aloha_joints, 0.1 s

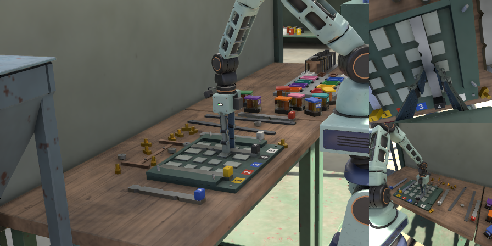R joints -30 38 -32 119 36 34 -28, 451 22 924, 0 0 -100, 0 -100 0, 29. Torso joints 439. Base. Camera -335 1634 1539, 49 -83 -28, -87 -49 -6
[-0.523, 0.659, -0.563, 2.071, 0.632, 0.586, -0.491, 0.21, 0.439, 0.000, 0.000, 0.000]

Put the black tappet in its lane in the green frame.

[-0.520, 0.668, -0.561, 2.058, 0.632, 0.591, -0.488, 0.29, 0.440, 0.000, 0.000, 0.000]
